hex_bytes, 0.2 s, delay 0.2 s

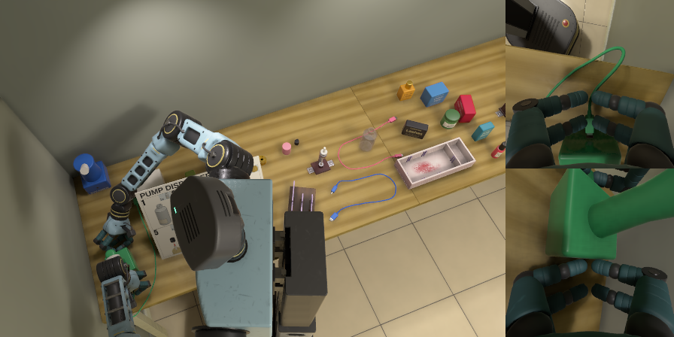R -517 1439 440, -29 68 -67, -61 -67 -42, 4, tips 19 -10 110, 19 10 109, -19 10 109, -19 -10 109. L -430 1450 312, 2 100 -4, -87 0 -49, 3, tips 19 10 109, 19 -10 109, -19 -11 109, -19 11 109. Base. Camera 1472, -3 89 46, 100 3 0

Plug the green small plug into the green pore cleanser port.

800800800800800800F47800800800800800800800800800800800800800800800800800800F8B800800800800800800800800800800800800800800800
